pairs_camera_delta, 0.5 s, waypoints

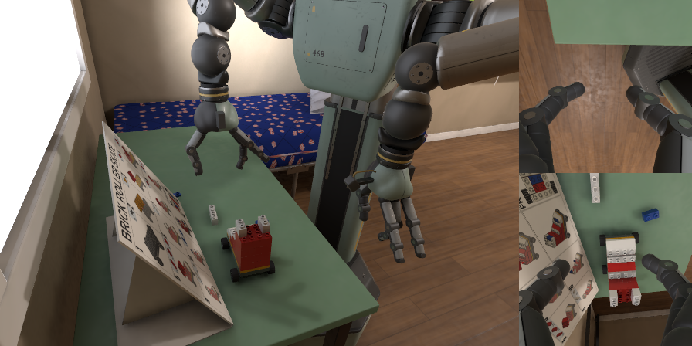R -90 -17 694, 2 91 41, 94 -15 29, 77, tips 0 -48 145, 23 102 129, 0 47 147, -23 103 129. L 236 105 635, -5 86 51, -31 -50 81, 44, tips 0 32 145, 23 -103 129, 0 -30 147, -23 -103 129. Base. Camera 530, 5 -86 -50

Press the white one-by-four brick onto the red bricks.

R: position x=-19 y=-13 z=+32 rotation rx=+2.9 ry=-18.6 rz=-9.8 grip=+1 thumb thumb_x=+0 thumb_y=+0 thumb_z=+0 index index_x=+0 index_y=-1 index_z=+1 middle middle_x=+0 middle_y=+0 middle_z=+0 ring ring_x=+0 ring_y=+0 ring_z=+0 | L: position x=+0 y=+0 z=+0 rotation rx=+0.0 ry=+0.1 rz=-0.1 grip=-1 thumb thumb_x=+0 thumb_y=+0 thumb_z=+0 index index_x=+0 index_y=+0 index_z=+0 middle middle_x=+0 middle_y=-1 middle_z=-1 ring ring_x=+0 ring_y=+1 ring_z=+1 | base forward=+0 left=+0 turn_left=+0.0
